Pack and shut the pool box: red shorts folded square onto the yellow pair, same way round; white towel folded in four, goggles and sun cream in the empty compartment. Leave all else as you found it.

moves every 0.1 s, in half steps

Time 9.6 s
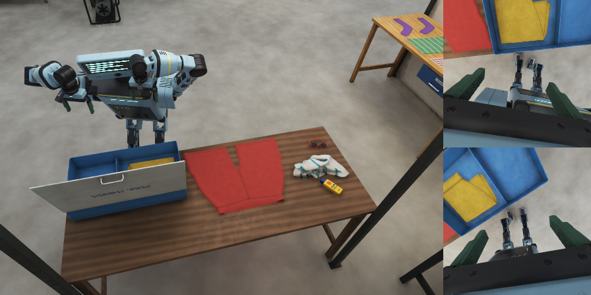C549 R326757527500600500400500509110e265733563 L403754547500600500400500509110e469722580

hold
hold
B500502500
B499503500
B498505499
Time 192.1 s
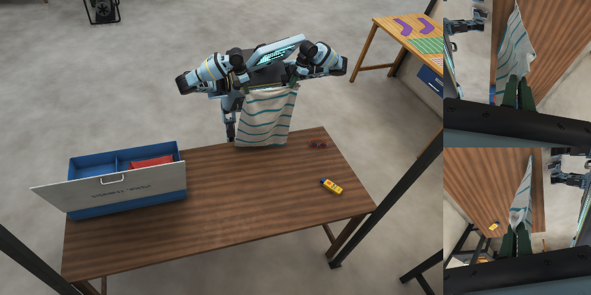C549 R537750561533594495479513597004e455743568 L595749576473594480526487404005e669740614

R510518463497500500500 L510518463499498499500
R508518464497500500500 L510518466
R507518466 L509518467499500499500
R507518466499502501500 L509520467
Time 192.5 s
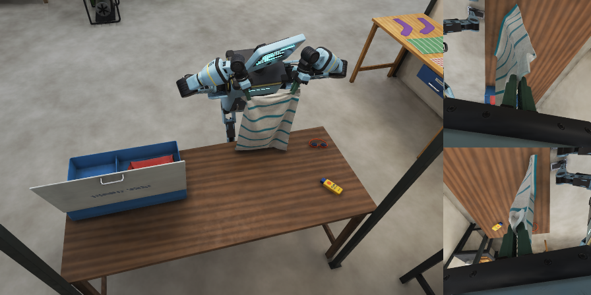C549 R539754554533594494478514597004e457745565 L597753568474594479526486404005e668743612

R507520466497502503500 L510520466498500496500
R507520466 L511520467
R509520467 L510518468
R507520469497500500500e503506494 L510520468499498499500e500506494
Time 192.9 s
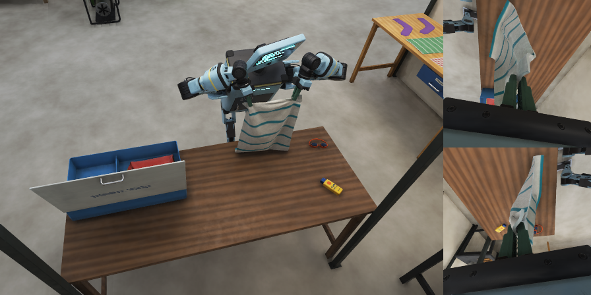C549 R541758546532594492479515597004e459747563 L599758561475594478526485405005e668745609

R507520469e503506494 L510522468
R506520467e504508493 L509522470
R506522467 L509524470
R507524469 L510524468
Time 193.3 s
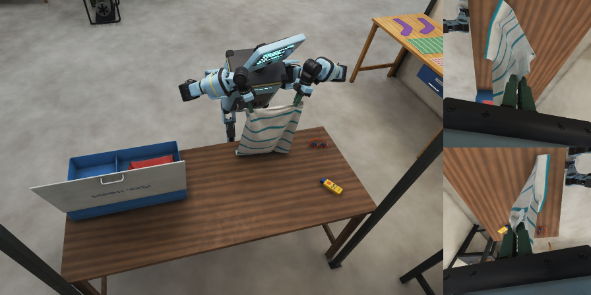C549 R542763539532594492479516596004e460749561 L601763554476594478526484405005e668748607

R506524470 L509522470499500499500
R506524470 L509522470
R506524470497500500500 L509524470
R507524469 L510526468
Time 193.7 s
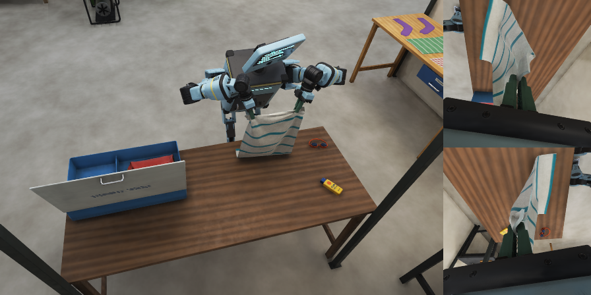C549 R544768533532594491479517596004e461752559 L602768547476594477526484405005e668751605

R507524469 L509526470
R506524470 L509524470
R506524470 L509524473499500499500
R506526470 L509526473
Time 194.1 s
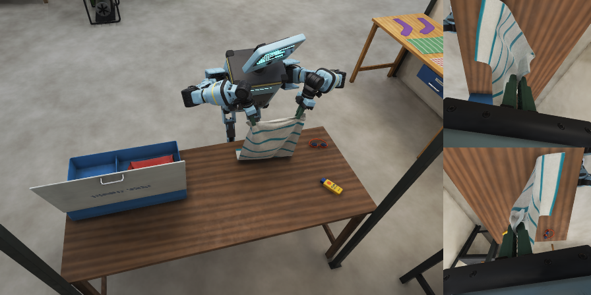C549 R546773526532594491479517596004e463755557 L604773541476594477526483405005e667754602

R506526470497502500500 L510526471
R504526472 L510528471499498499500
R504526472 L509526473
R504526472499500501500 L509526473
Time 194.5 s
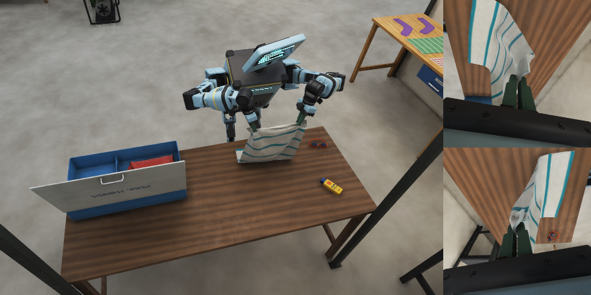C549 R547779520533594490479518596004e464758555 L606779534476594476526482405005e667757600

R504526472 L509528473499500499500
R506526470 L509528473
R504528472497500500500 L509526473
R506528473e507506495 L509528473
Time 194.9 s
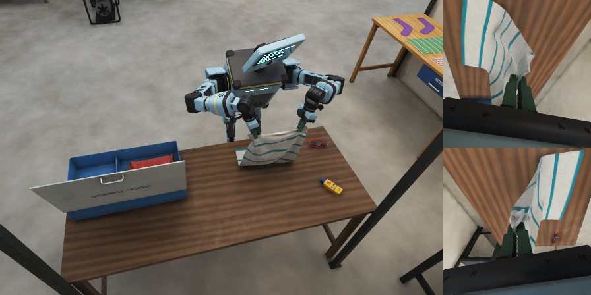C549 R549785514532594489479518596004e467761553 L607785528477594476526482405005e666760598

R504528472497502500500 L509528473497498497500
R504528472 L509528473
R504528472 L510528474
R504526472499500501500 L510528474
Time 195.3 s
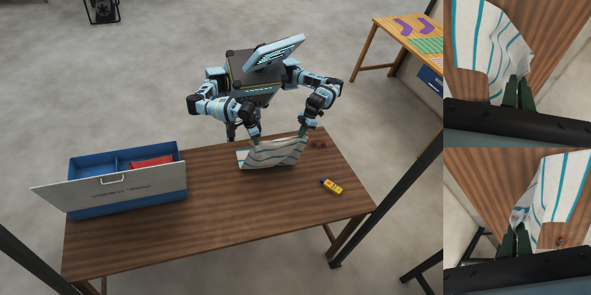C549 R550791508532594488479519596004e469763552 L608791522477594474526481406005e665763596

R506528473 L509530473499500499500
R505528474496500502500 L509528473
R503528473 L507528474
R503528473 L509528476497498497500e494504495
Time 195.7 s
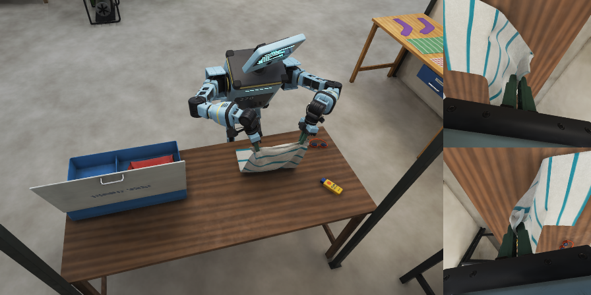C549 R552797502532594487479520596004e471766550 L610797517477594474526480405005e663767593

R506530473497502500500 L510528474
R504528472 L510528474
R504530472497502500500 L509530473497500497500
R504528472497502500500 L509530473
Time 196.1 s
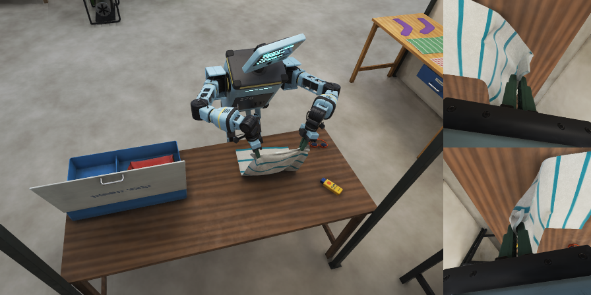C549 R553804496532594486480521595004e474769549 L611804511479594473526478406005e661769591

R503528473496500502500 L510528474497498497500
R505528474496500502500 L510528474497498497500
R504528472494502500500 L509530476497498497500
R504530472 L509530476497498497500
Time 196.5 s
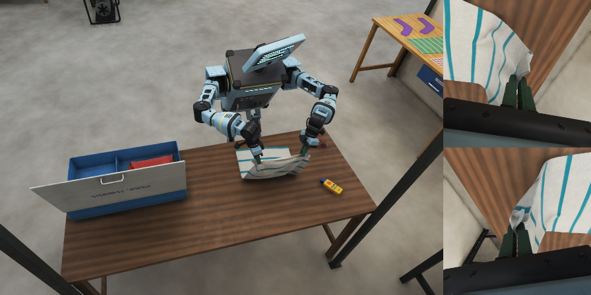C549 R555810491531593483480524595004e477772547 L613810505480594471526477406005e658772589

R503530473 L509528473
R503528473497502500500 L509530473497500497500
R504530472494502500500 L510530474496500496500
R506530473 L509530476
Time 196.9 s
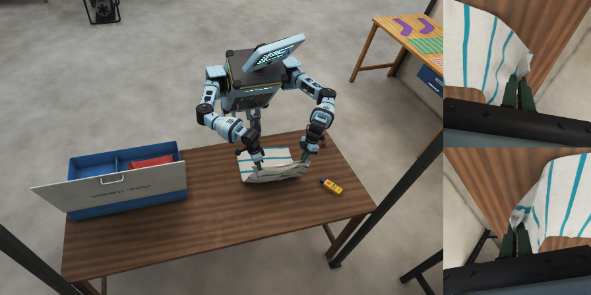C549 R556817485532593482480525595004e481776546 L614817500481593469526475407005e655776587

R503528473 L509530476496498499500
R503528476497502500500 L510528477
R501516484 L506516484
R498504493
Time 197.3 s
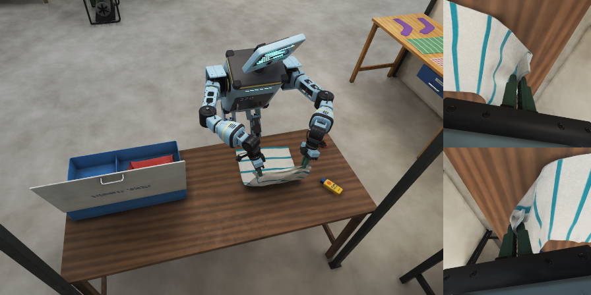C549 R557823481531593480480527594004e484779545 L615822495481593468527474407005e653779585

R497498497497500500500 L503498500
hold
hold
hold
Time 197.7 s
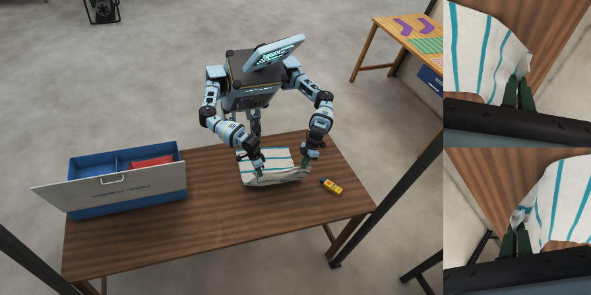C549 R557822481532593480480527594004e484779545 L615822495481593468526473407005e652779585

hold
hold
hold
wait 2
R494498516500504500500 L501498514499500499500
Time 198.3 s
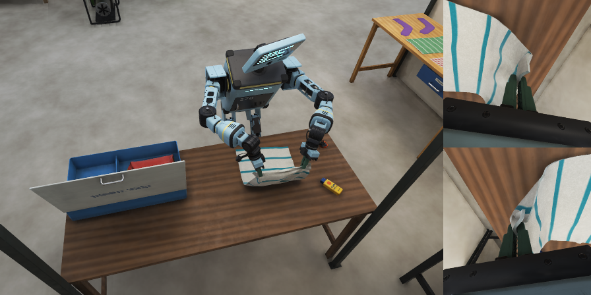C549 R557823481532593480480527594004e484779545 L615823495481593468526473407005e653779585

R490498532 L497498530500502497500
R487496537500504500500 L493496537501504499500
R487498540501504501500 L493496537501504501500
R487500540501504501500e465488509 L493498534501504501500
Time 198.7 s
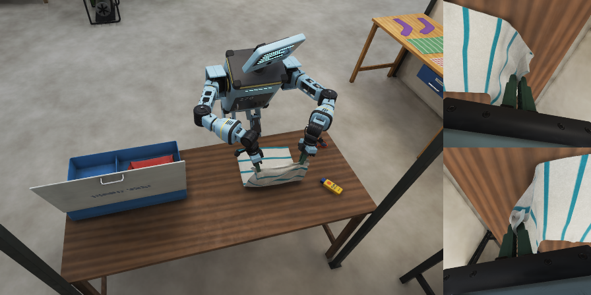C549 R555823489531593479483527595004e477778547 L613822503480593469524474406005e658779588

R489498539501506501500 L494498536501506499500
R489496539 L493498537501506499500
R489500539503504500500 L493502537
R489502539503506500500 L494508536503504500500
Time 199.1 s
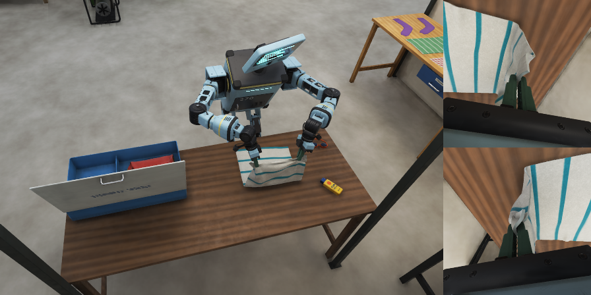C549 R553823498530593480486526596004e471777548 L611823511480593470520475405005e664779591

R489504539 L494510536503506500500
R492506539501504501500 L496512537501506501500
R492510539501506501500 L497512535500504500500
R492510539501506501500 L497512533e518498513
